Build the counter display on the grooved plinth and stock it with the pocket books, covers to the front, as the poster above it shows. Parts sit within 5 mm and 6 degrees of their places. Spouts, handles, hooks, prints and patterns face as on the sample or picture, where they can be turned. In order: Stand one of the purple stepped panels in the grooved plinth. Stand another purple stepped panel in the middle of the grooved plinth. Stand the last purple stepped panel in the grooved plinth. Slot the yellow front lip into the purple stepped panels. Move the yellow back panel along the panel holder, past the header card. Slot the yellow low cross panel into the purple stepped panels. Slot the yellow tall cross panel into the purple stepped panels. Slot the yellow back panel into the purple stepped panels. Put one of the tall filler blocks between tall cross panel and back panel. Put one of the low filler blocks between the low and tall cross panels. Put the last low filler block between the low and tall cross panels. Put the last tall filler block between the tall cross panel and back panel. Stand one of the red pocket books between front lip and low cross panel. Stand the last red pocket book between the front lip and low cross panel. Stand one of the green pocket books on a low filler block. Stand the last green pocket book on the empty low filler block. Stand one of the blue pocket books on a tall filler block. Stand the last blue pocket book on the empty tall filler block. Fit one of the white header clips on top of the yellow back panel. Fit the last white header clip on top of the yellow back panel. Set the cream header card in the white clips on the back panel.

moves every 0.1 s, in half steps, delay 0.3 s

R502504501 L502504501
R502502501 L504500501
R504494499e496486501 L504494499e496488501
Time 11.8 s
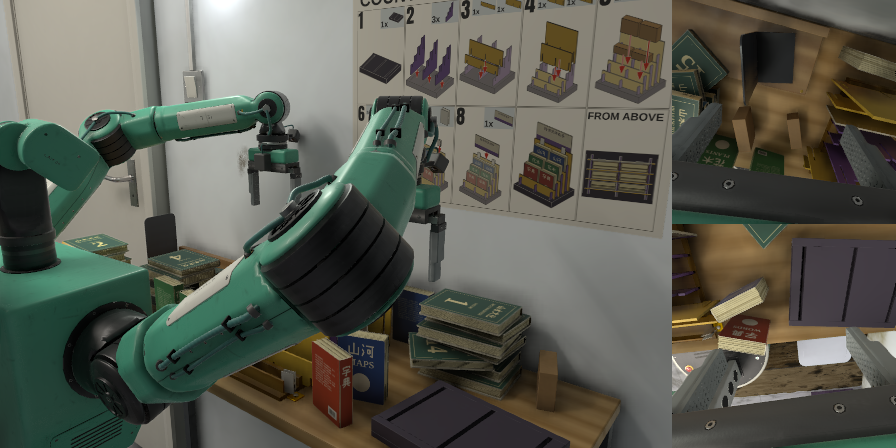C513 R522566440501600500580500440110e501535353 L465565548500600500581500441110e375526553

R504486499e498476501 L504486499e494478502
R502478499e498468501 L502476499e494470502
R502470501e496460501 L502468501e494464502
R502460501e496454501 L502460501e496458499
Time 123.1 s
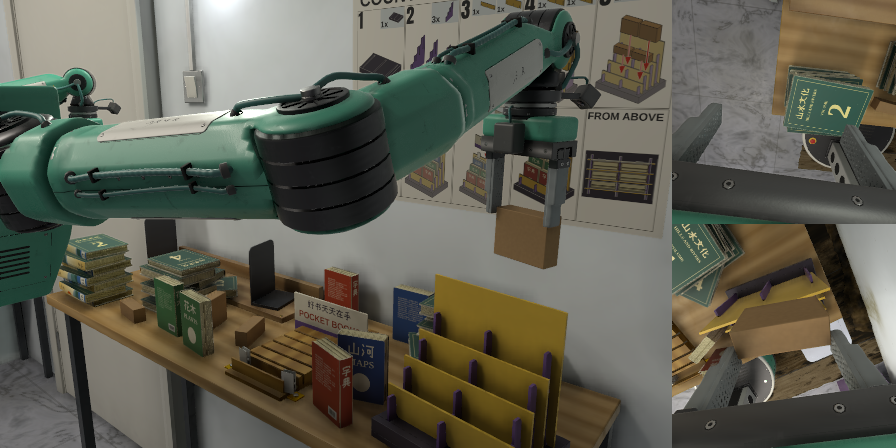C513 R558539420501600501557500418081e498514357 L340551600500600500573500431110e256516568

R495594495
R495570497
R498542499500500500500
R499520498
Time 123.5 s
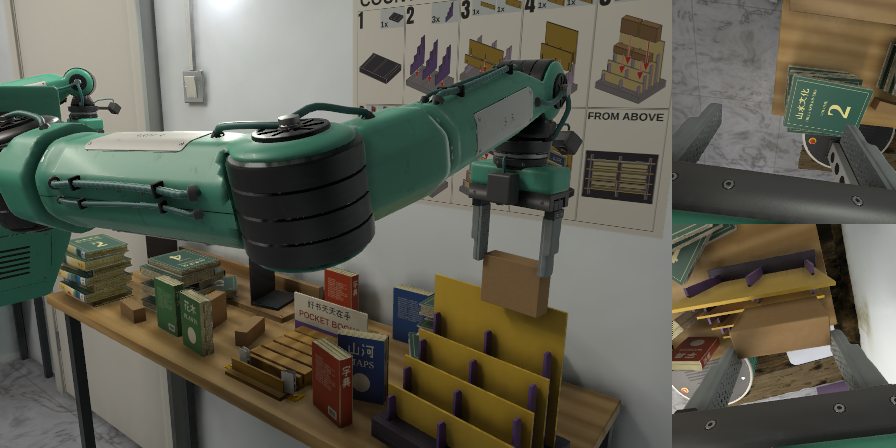C513 R555559415500600500567500426081e492521347 L340551600500600500573500431110e256516568

hold
hold
R498500501
hold
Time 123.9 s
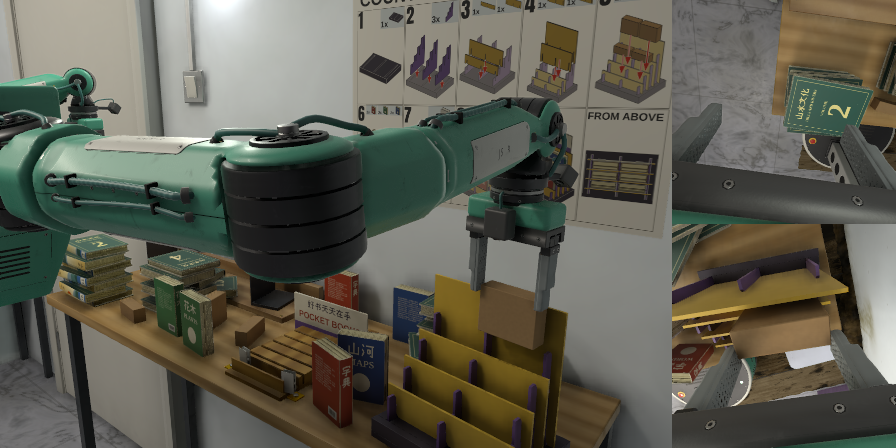C513 R555565415500600500567500426081e492521347 L340551600500600500573500431110e256516568

R504506501
R509512502501500498500
R507516502
R502516499
R499514498
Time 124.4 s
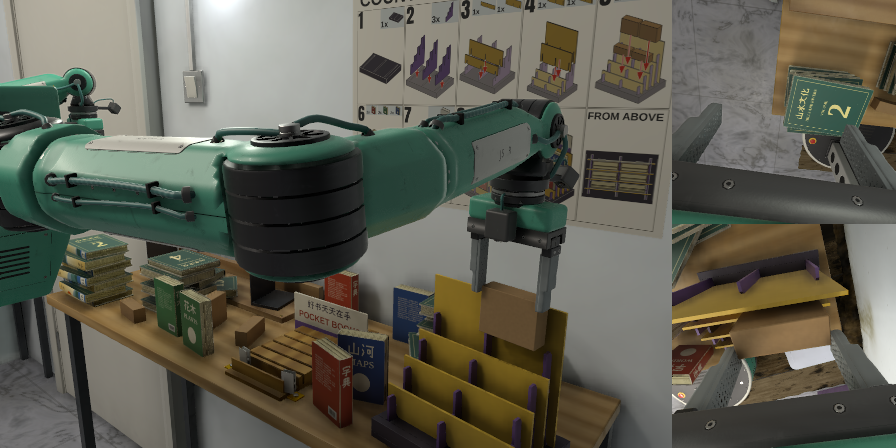C513 R556566416501600501567500426081e492521347 L340551600500600500573500431110e256516568

R498510499
hold
hold
hold
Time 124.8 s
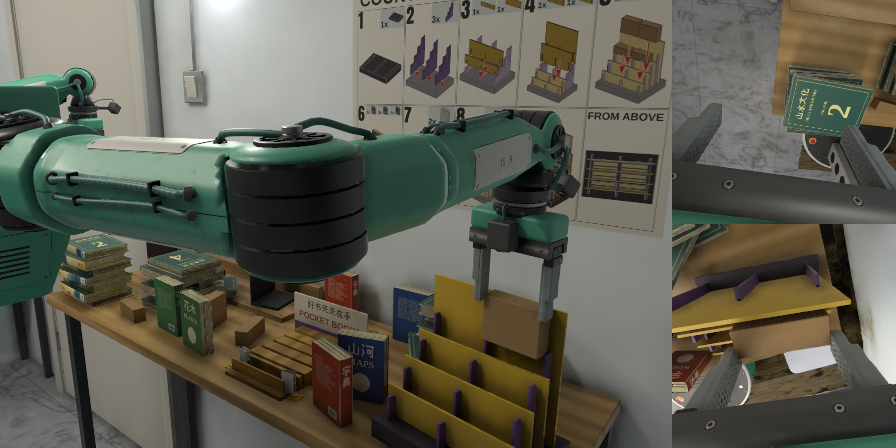C513 R557569416501600501567500426081e492522347 L340551600500600500573500431110e256516568

R502510499
R504520501
R502522501
R500520500
R498516499
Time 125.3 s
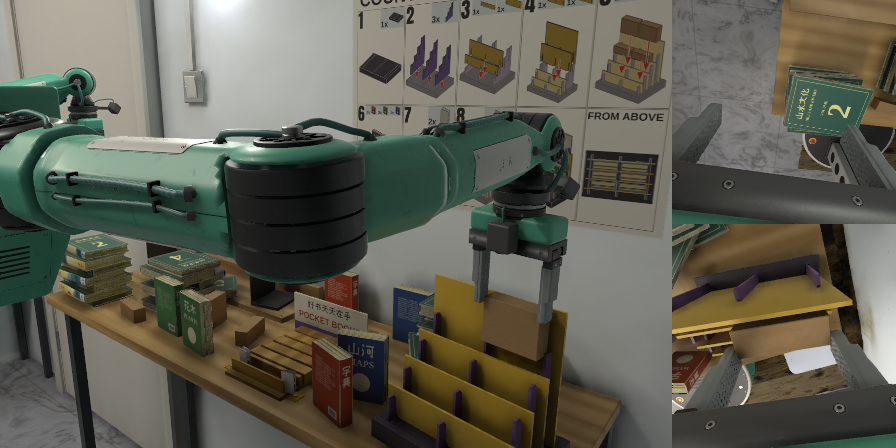C513 R557570416501600501567500426081e492522347 L340551600500600500573500431110e256516568

R498512499
hold
hold
hold
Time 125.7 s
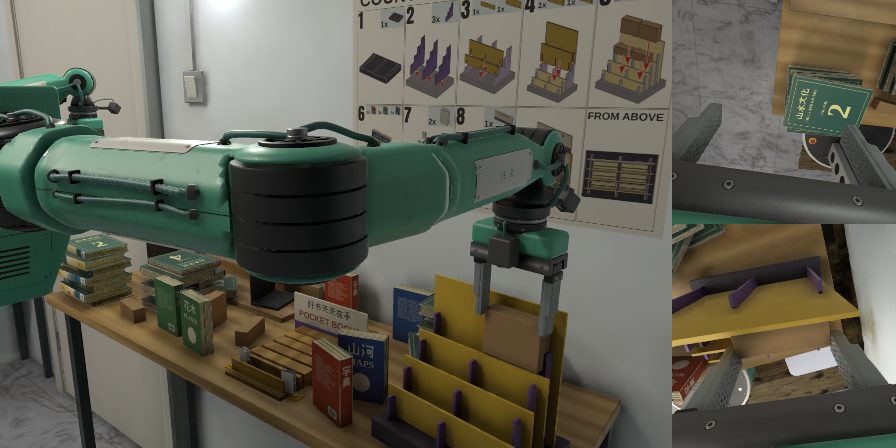C513 R557574416501600501567500426081e492522348 L340551600500600500573500431110e256516568

R499512498
R499526498
R498536501
R498542501
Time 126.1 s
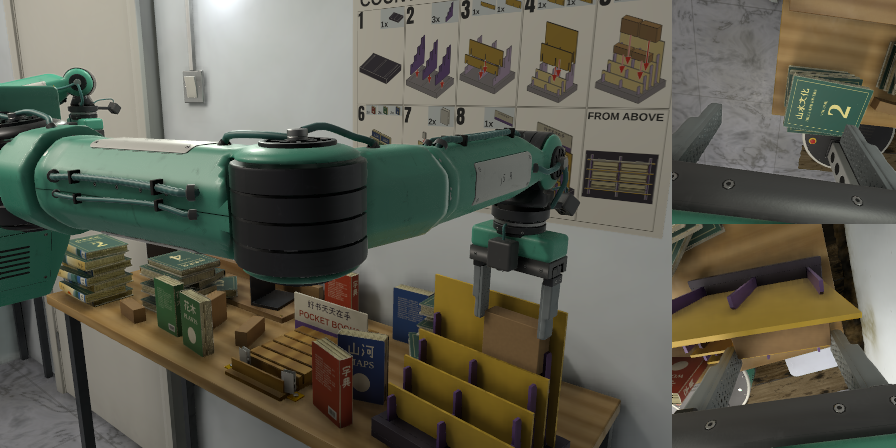C513 R558575416501600501567500426081e492522348 L340551600500600500573500431110e256516568

R498538499
R498532499
R498520499
R499512498
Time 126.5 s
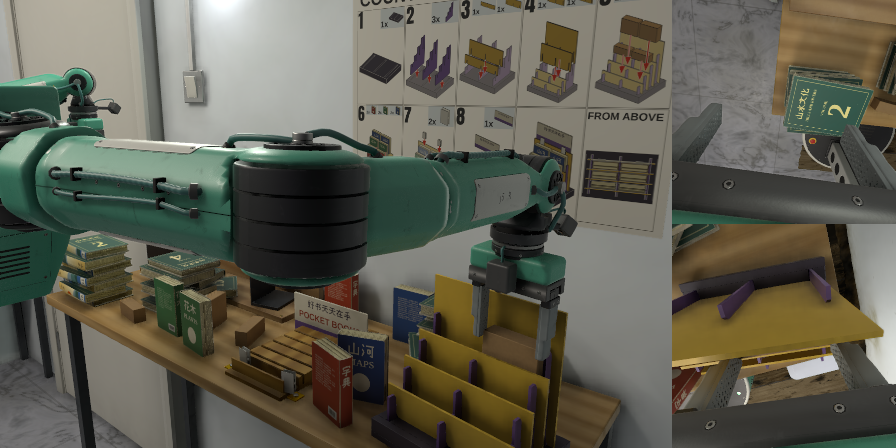C513 R557583416501600501567500426081e492523348 L340551600500600500573500431110e256516568

R499506498
hold
hold
R498500499500500500510
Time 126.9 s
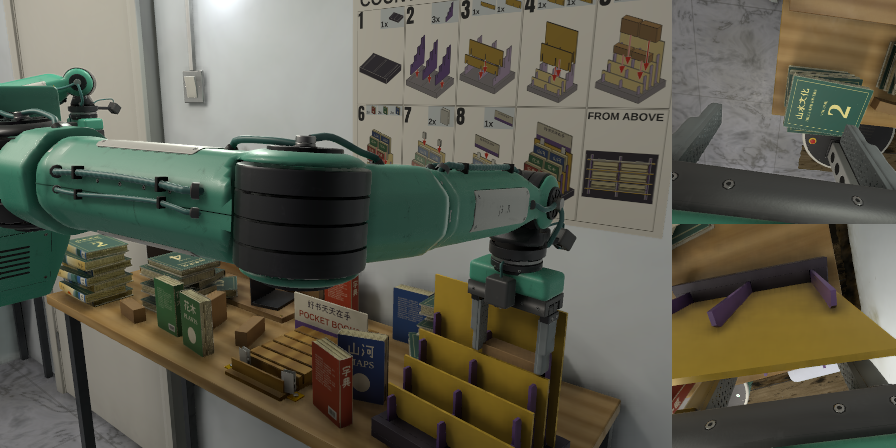C513 R558587416501600501567500426081e493524348 L340551600500600500573500431110e256516568

hold
hold
hold
hold
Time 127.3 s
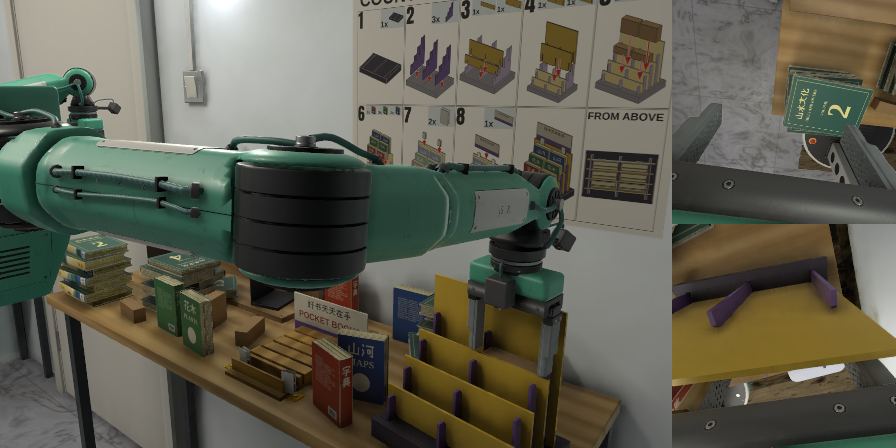C513 R557587416501600501567500426091e493524348 L340551600500600500573500431110e256516568

hold
R500482500
R500460500
R496444501
R487440506500502500519
R456460520500510500500
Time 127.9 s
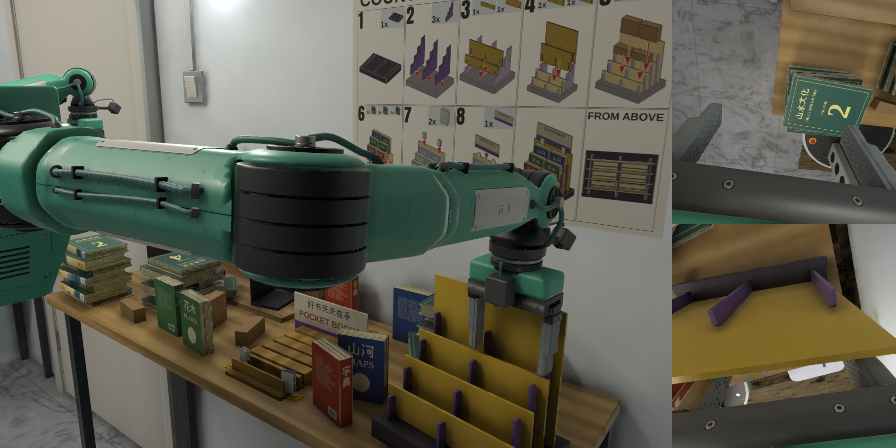C513 R558584417501600501567500426091e492523348 L340551600500600500573500431110e256516568

R425486537500518500500
R411506545498520501500
R406518551499522502500
R407524552501522502500
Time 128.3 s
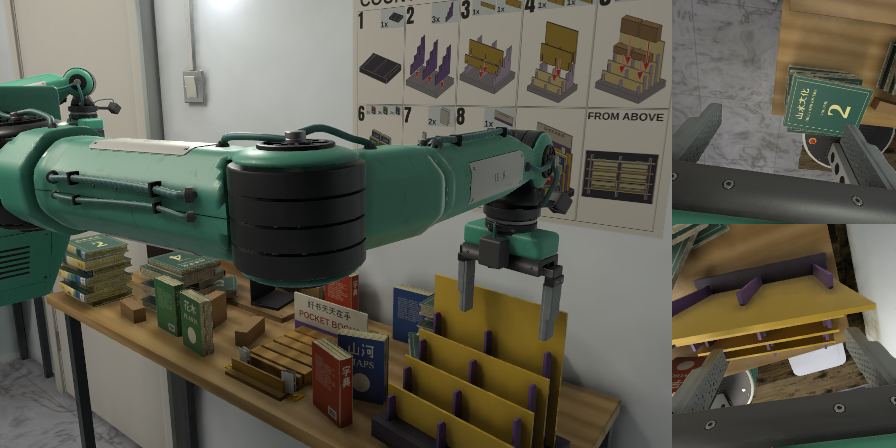C513 R553574419501600501565500424110e492523347 L340551600500600500573500431110e256516568

R407526554501522502500e506494509 Le502500499
R408526558501524502500e512492520
R411524562501524502500e518494528
R413526561501522502500e522496535
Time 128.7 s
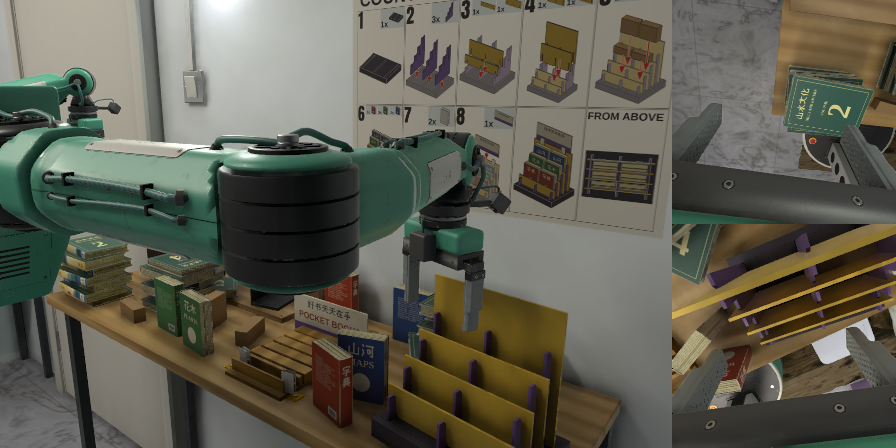C513 R533577430502600500551499414110e491523345 L340551600500600500573500431110e256516568

R414526563501522502500e528492548
R416526564501522502500
R419524568501522502500
R420524570501522502500
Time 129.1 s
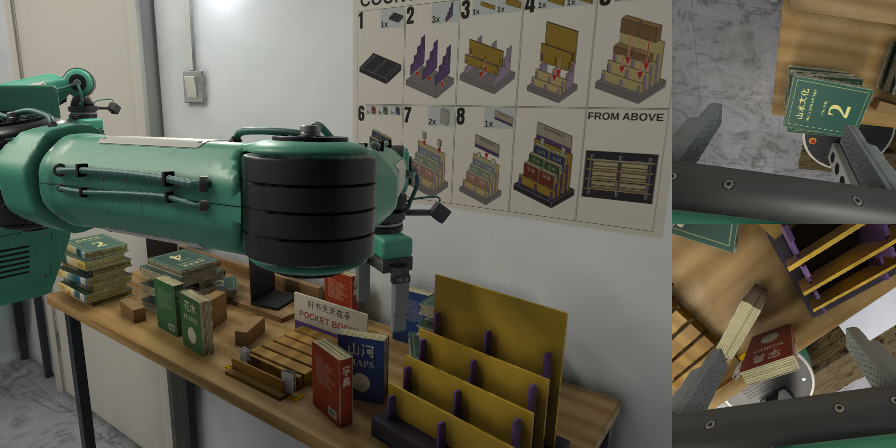C513 R514582443502600500535499406110e495522351 L340551600500600500573500431110e256517568

R422526571501522502500
R424524572500522500500e534492594
R425524574500522500500
R428524578501524502500
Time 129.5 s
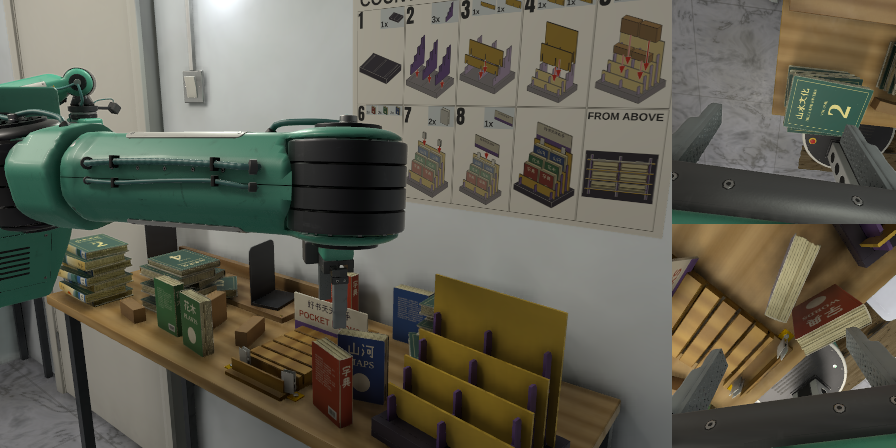C513 R493588460501600500517500401110e505521371 L340551600500600500573500431110e256517568

R432526579501524502500
R432524579500522500500e511504617
R433524581500522500500
R438524583500522500500
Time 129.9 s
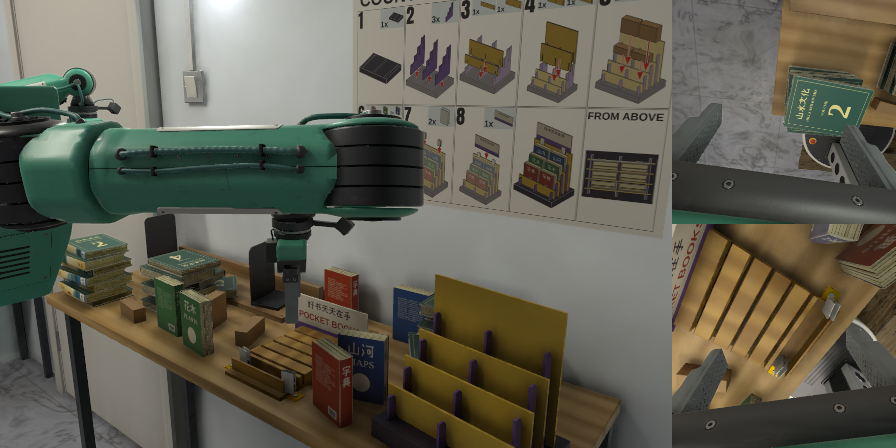C513 R477594478501600500499500400110e510522395 L340551600500600500573500431110e256517568

R440524583501522502500
R440524585502520501500e481520607
R445530579502520499500e476518602
R462542558500514500500e479524574
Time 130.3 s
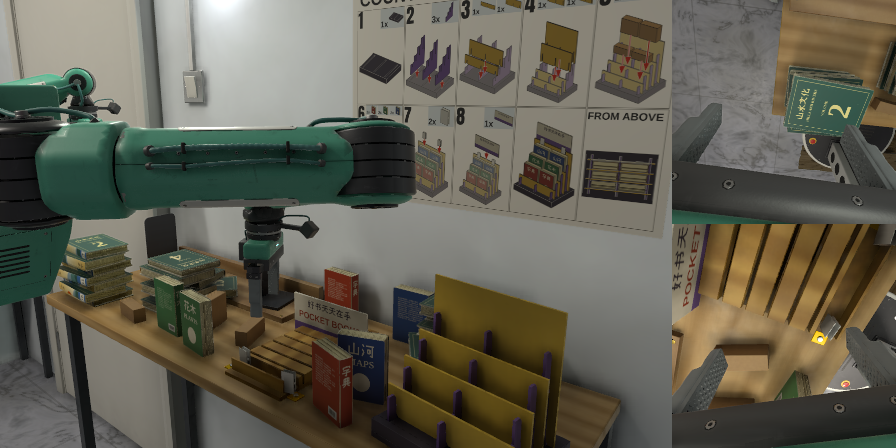C513 R465598494501600499484499401110e510523415 L340551600500600500573500431110e256516568

R478550533500508500500e485530544
R491532513e493518519
R498510501e499504502
hold
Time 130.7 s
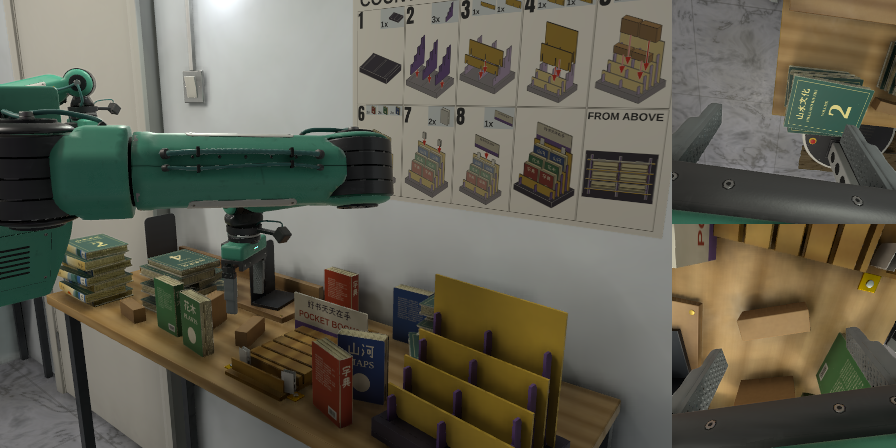C513 R453607512500600499470499405110e505530439 L340551601500600500573500431110e256517568

hold
L499502498
R499502498
R501502498
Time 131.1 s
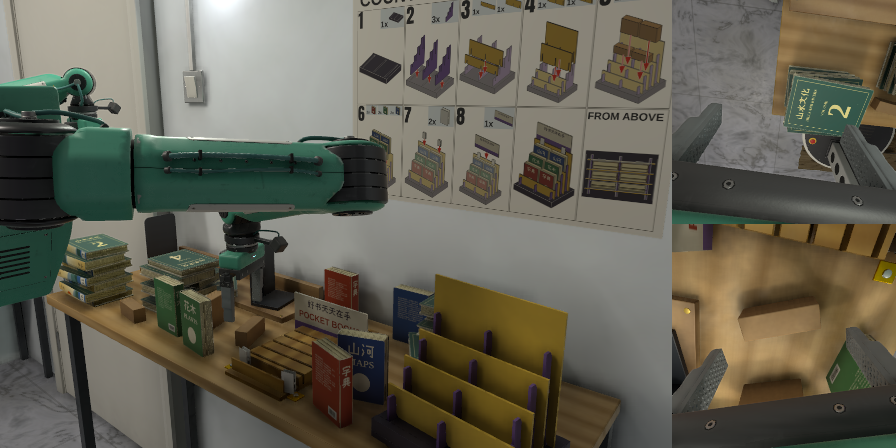C513 R452609513500600500469500405110e505531439 L340551600500600500573500431110e256517568

hold
R501502498
hold
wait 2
R496514501
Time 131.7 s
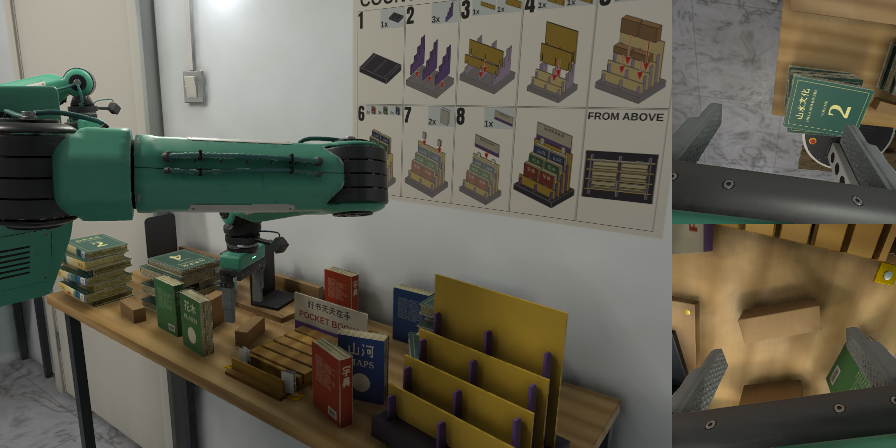C513 R452609513500600500469500405110e505531439 L340551600500600500573500431110e256517568

R494528502
R496536501500502500500
R498534499
R499522498
R499512498
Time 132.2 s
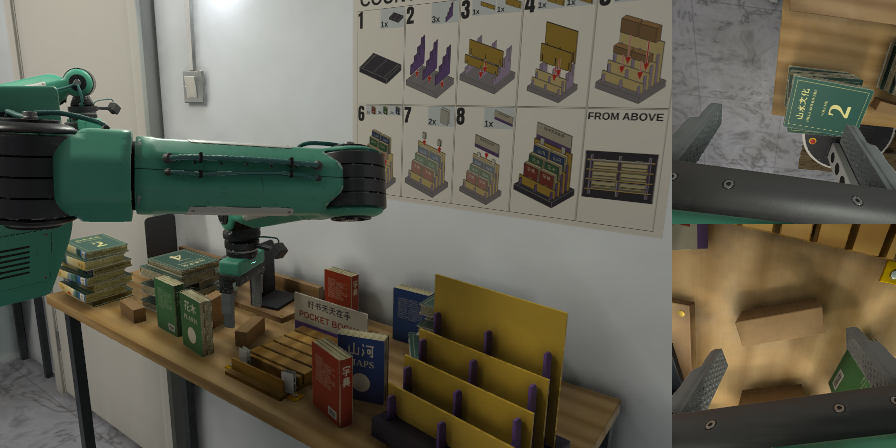C513 R452613513500600500469500405110e504533440 L340551600500600500573500431110e256517568

R498508499
R499506498
hold
hold
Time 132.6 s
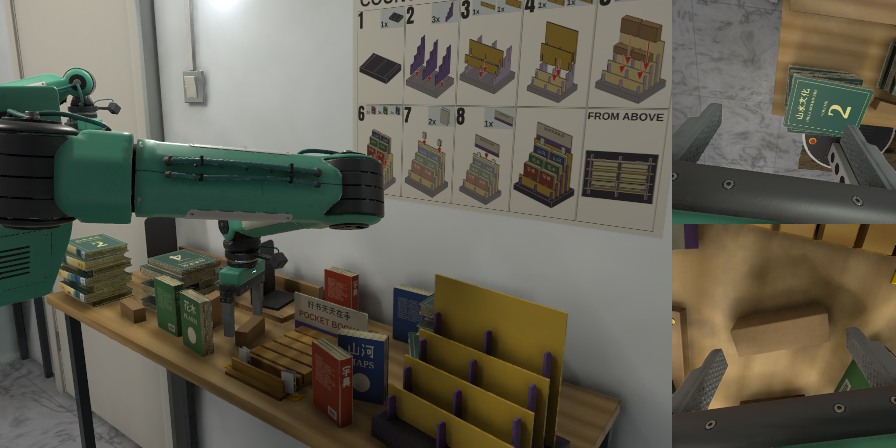C513 R451618513500600500468500405110e504536441 L340551600500600500573500431110e256517568

R499500498500500500467
hold
hold
R499502498
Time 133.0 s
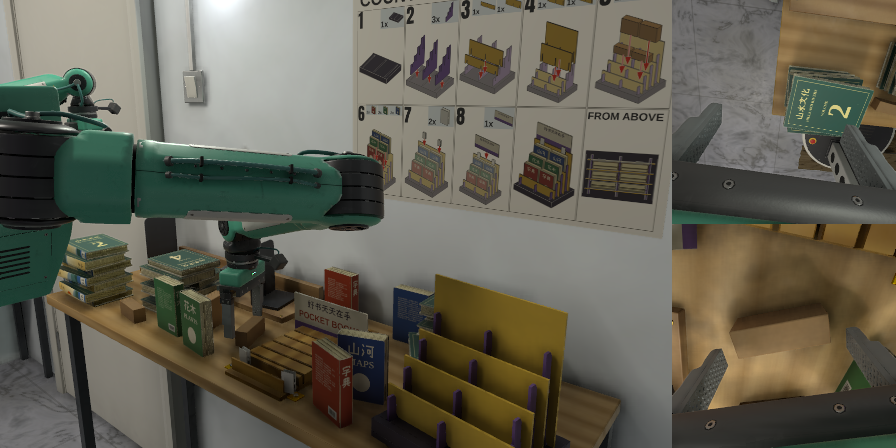C513 R452618513500600500468500405108e504536441 L340551600500600500573500431110e256517568

hold
R499502498502500499494
hold
hold
R499486498
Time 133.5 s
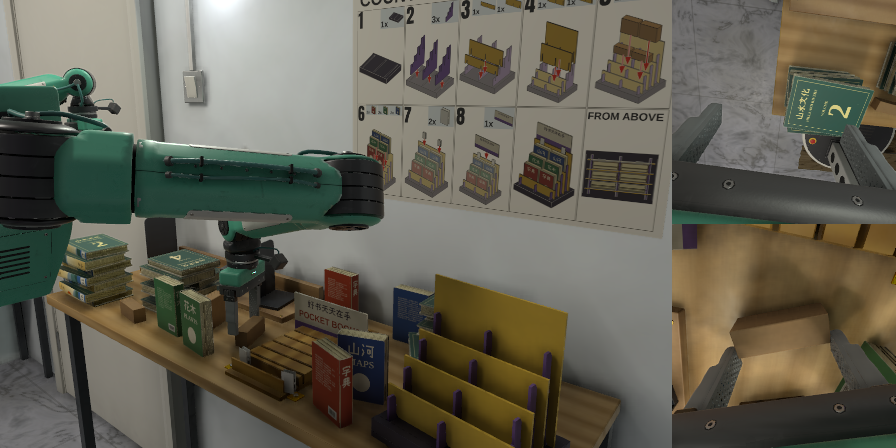C513 R452618513500600500468500405082e504536441 L340551600500600500573500431110e256517568

R499464498e504470499
R504440493500498500500
R514424484500494500500
R532422466500490500500
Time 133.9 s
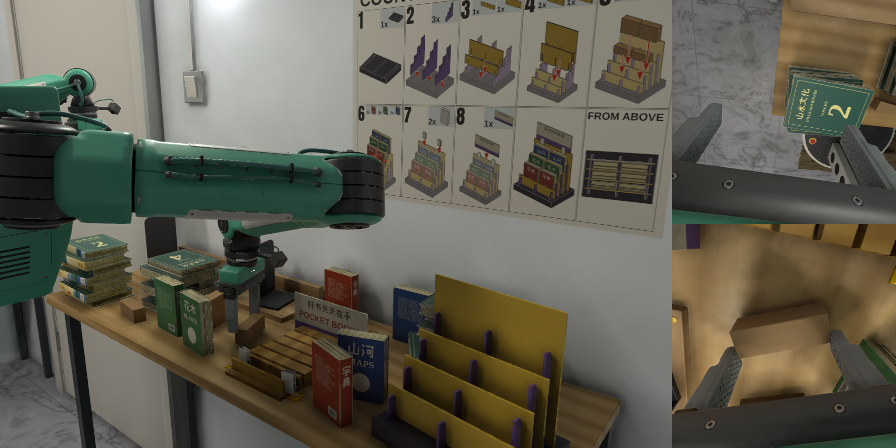C513 R452615513500600500468500405082e504536440 L340551600500600500573500431110e256517568

R548432449500486500500
R559450436500482500500
R565464428500480500500e516472400 Le500498500
R569470425500478500500e510474400
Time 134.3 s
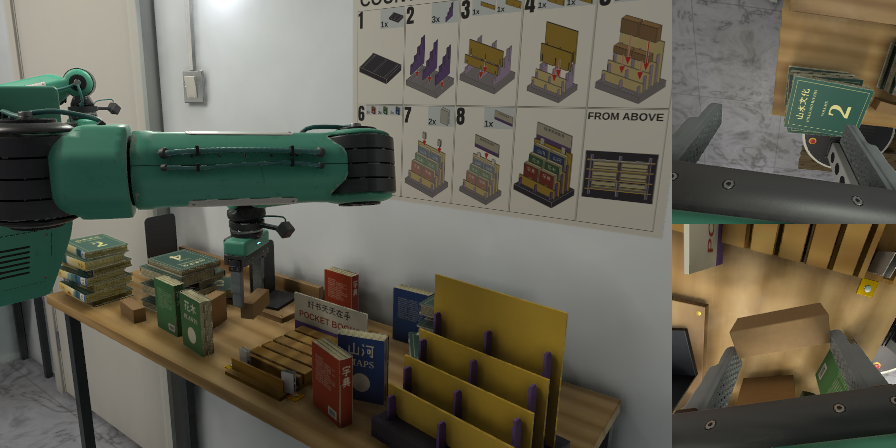C513 R457599508501600501474501404082e507526434 L340551600500600500573500431110e256517568

R569472425500478500500e505482395
R569474427500478500500e499486397
R569474427498480501500
R569470427500480500500
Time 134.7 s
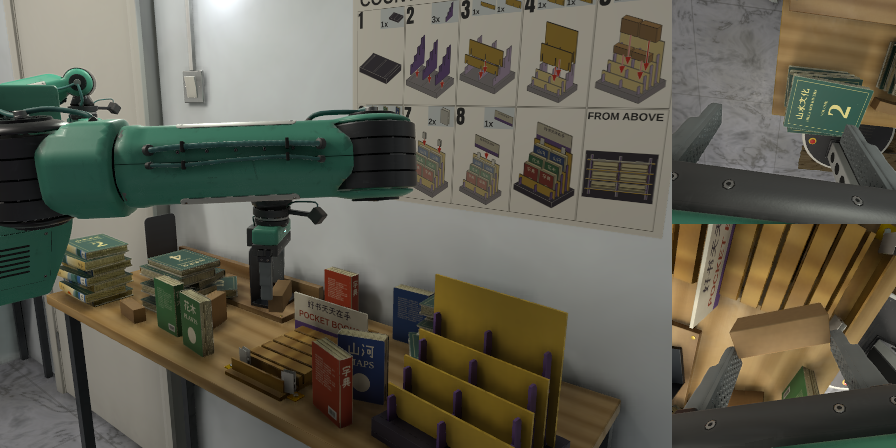C513 R472590492500600501489501401082e511520412 L340550600500600500573500431110e256516568

R569472425500478500500
R569474427499478498500
R569474427499478498500e475496416
R569472427500478500500e472494419
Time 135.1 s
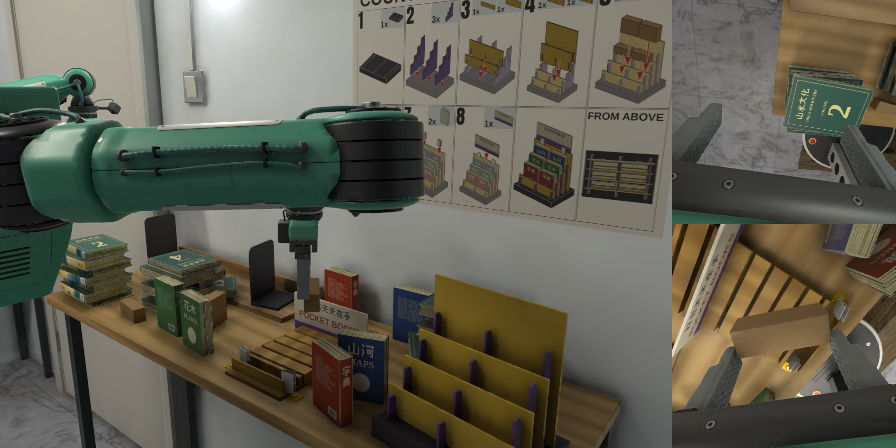C513 R487584476500600500506500400082e509518388 L340551600500600500573500431110e256517568

R569472427500480500500
R569474427499478498500
R569474425499478498500
R569472427500478500500
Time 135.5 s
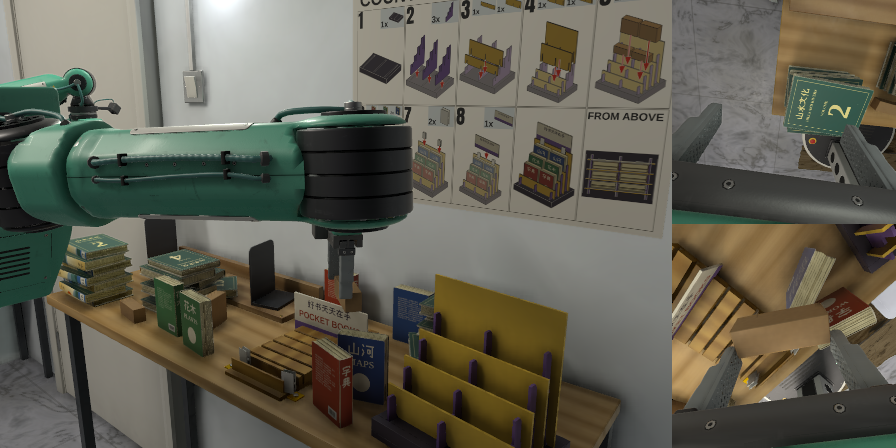C513 R503578460500600500522500403082e503518368 L340551600500600500573500431110e256517568

R569472427500478500500
R569474427501478498500
R569474427501480498500
R569472425499480498500
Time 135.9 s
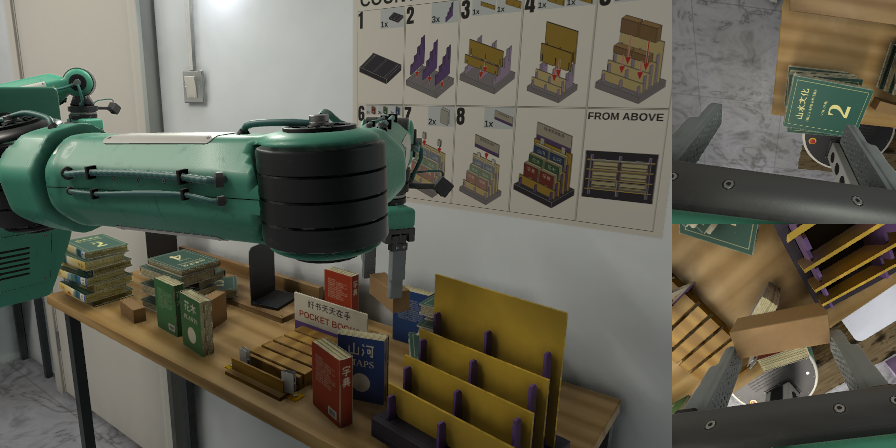C513 R521570442499600500540500409082e495521352 L340551600500600500573500431110e256517568

R567474428499478498500
R569484427499478498500
R569498427499478498500
R559532434499482498500
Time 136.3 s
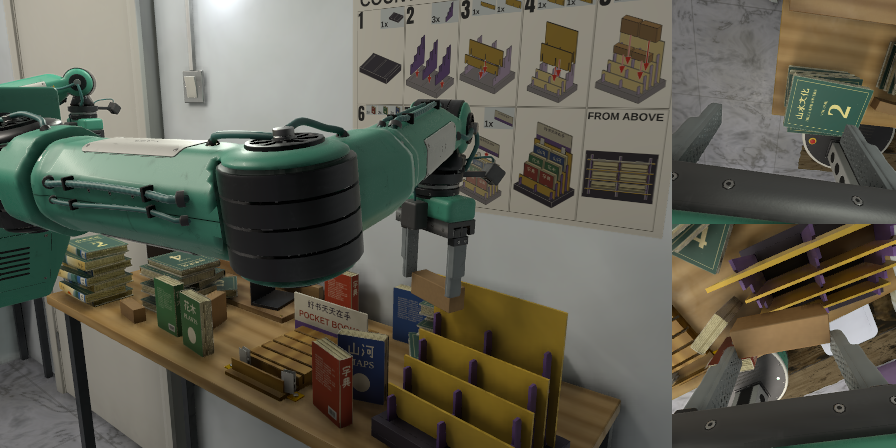C513 R534565428500600501553501415082e491522346 L340551600500600500573500431110e256517568

R546562448499486498500
R527572470499490498500
R511566487
R503540495
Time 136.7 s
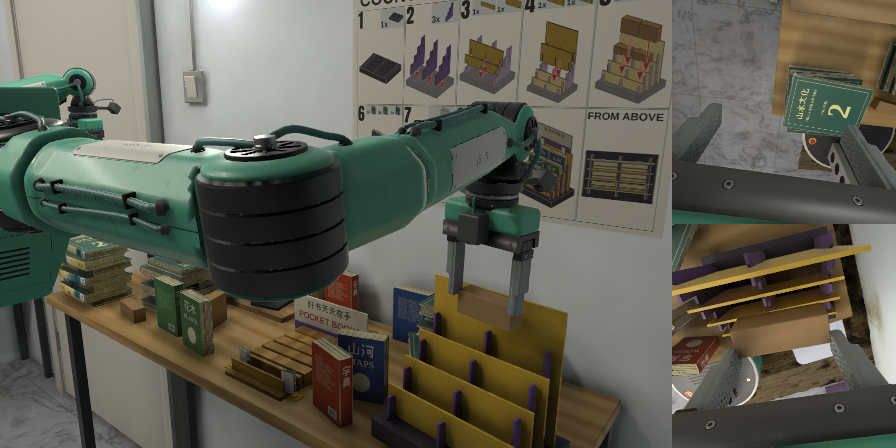C513 R548568413500600500565500424082e488523342 L340551600500600500573500431110e256517568

R499514498500500500500
R498502499
hold
hold
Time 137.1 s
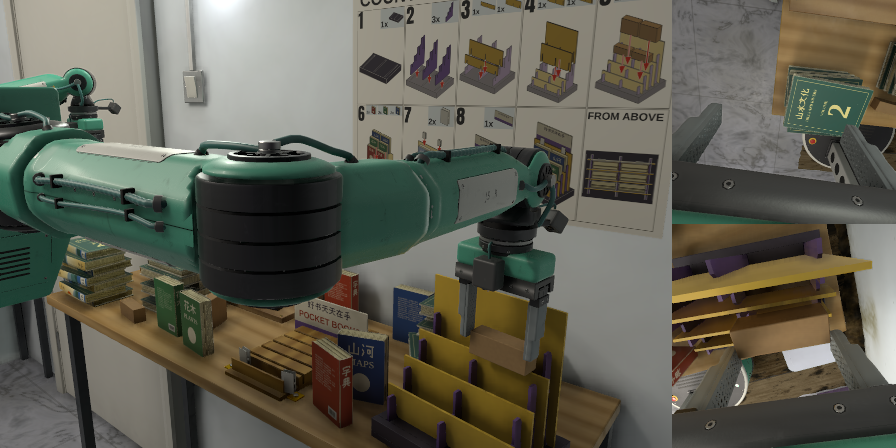C513 R552579410500600500567500426082e487524341 L340551600500600500573500431110e256517568

hold
R498500501
R498498501
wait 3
R496512499497500503500
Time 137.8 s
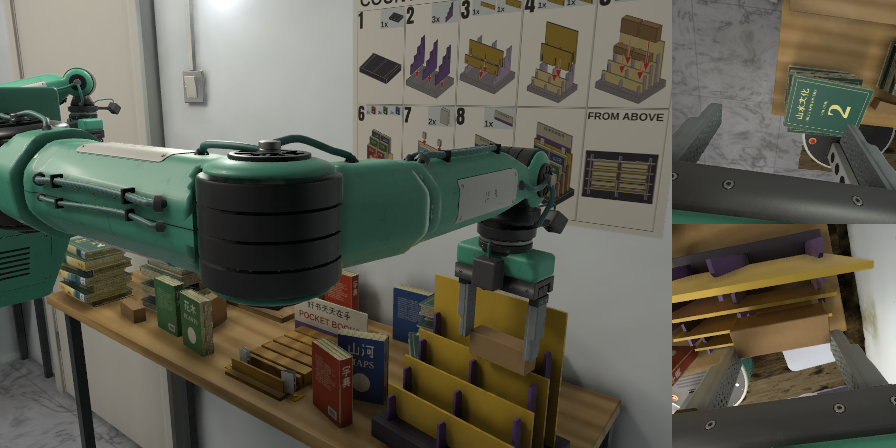C513 R551579410500600500567500426082e488524341 L340551600500600500573500431110e256517568

R493522498495500504500
R495526497
R498526499
R500520500
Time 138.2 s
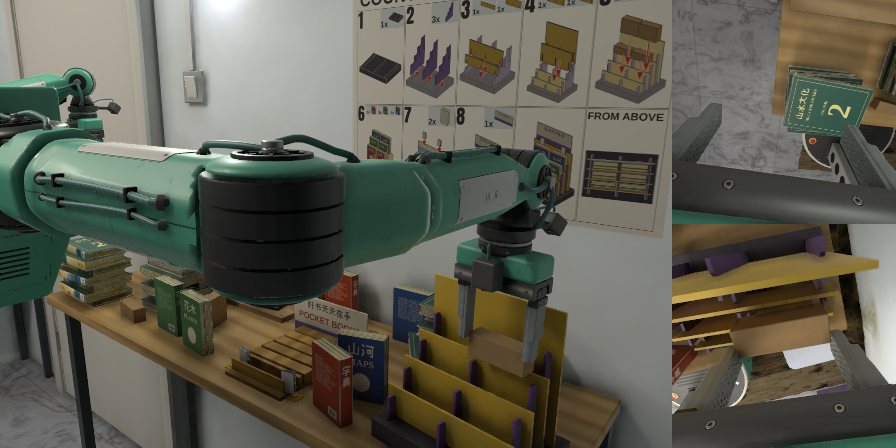C513 R551580410499600499568500426082e488524342 L340551600500600500573500431110e256517568

R500514500
hold
hold
hold
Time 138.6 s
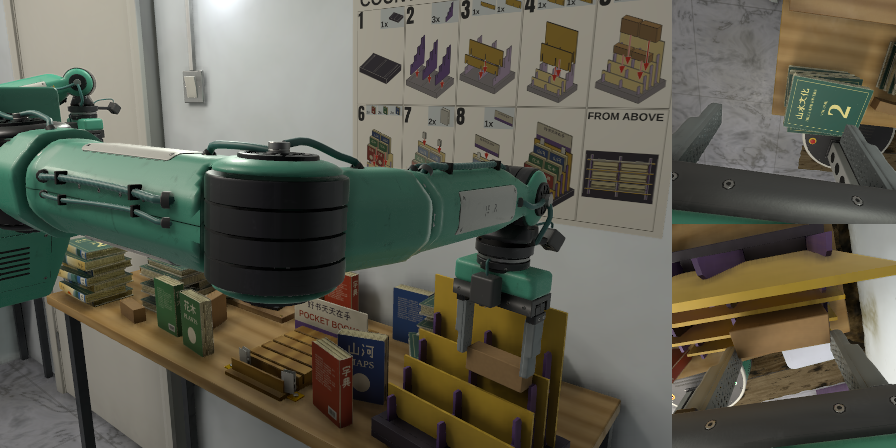C513 R551585410498600498567499426082e488524342 L340551600500600500573500431110e256517568

R500510500
R502520501
R502522501
R500520500
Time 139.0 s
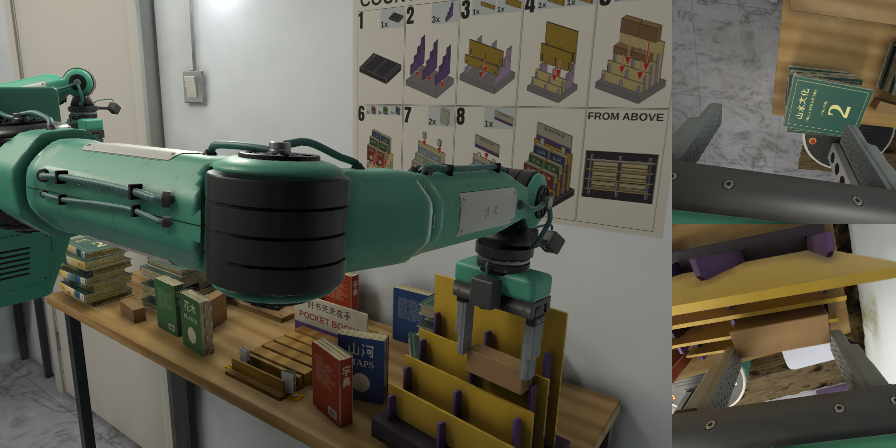C513 R551586410498600498568500426082e488524343 L340551600500600500573500431110e256517568

R499518498
R499512498
hold
hold
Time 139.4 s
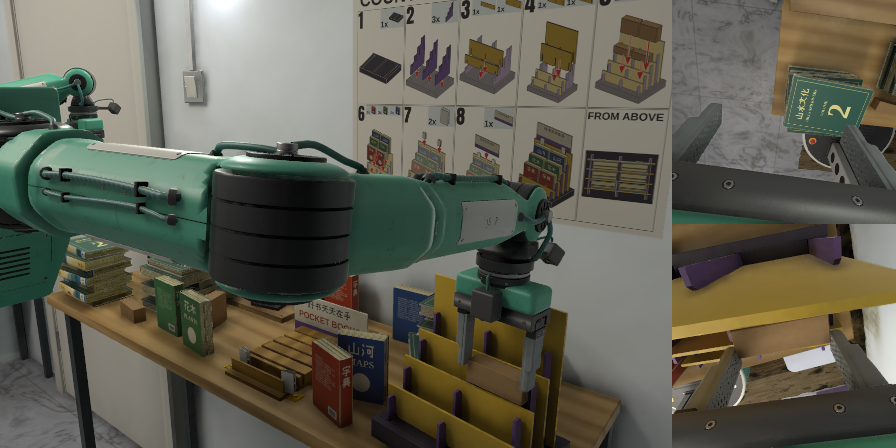C513 R551590411498600498568500426082e489525343 L340551600500600500573500431110e256517568

hold
R498506499
R498512499
hold
hold
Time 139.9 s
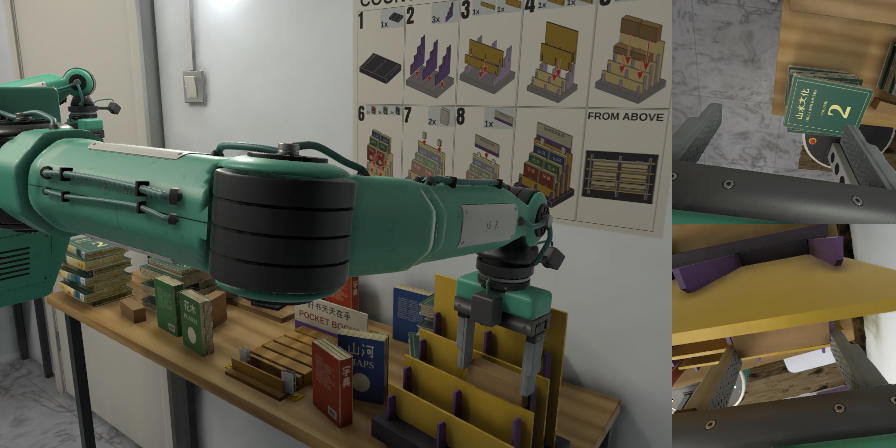C513 R551591411498600498568500426082e489525344 L340551600500600500573500431110e256517568

hold
R498502501500500500510
hold
hold
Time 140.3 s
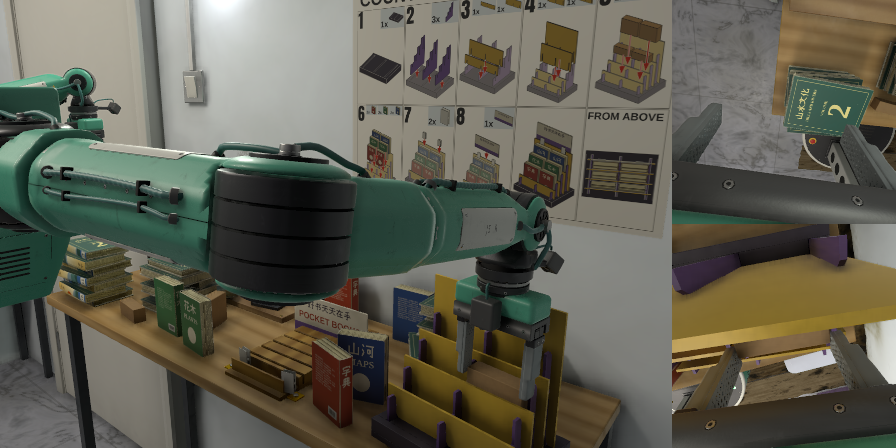C513 R551593411498600498568500426082e489525344 L340551600500600500573500431110e256517568

hold
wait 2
R499482498
R498460499
R488444508500494500500
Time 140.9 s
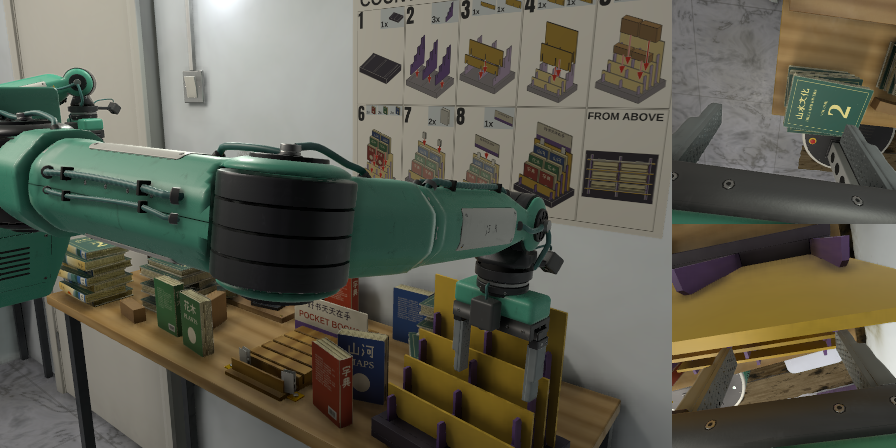C513 R551593411498600498568500426092e490525344 L340551600500600500573500431110e256517568

R472438520500486500518
R447460539500472500500
R424488556500460500500
R414502563502456499500
